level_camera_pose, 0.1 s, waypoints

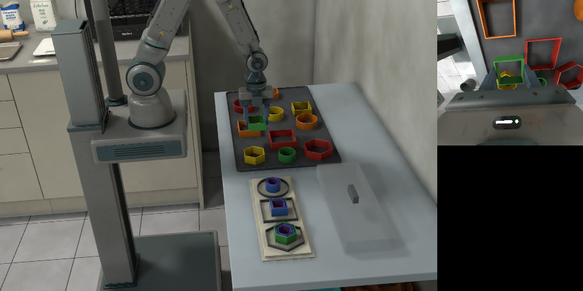R 78 848 1524, 0 100 0, 100 0 5, 55. Base. Camera 949, -3 52 85, 100 6 0
R519712631500600500600500505055 B500500500

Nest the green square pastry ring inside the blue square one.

R521712610500600499600500506052
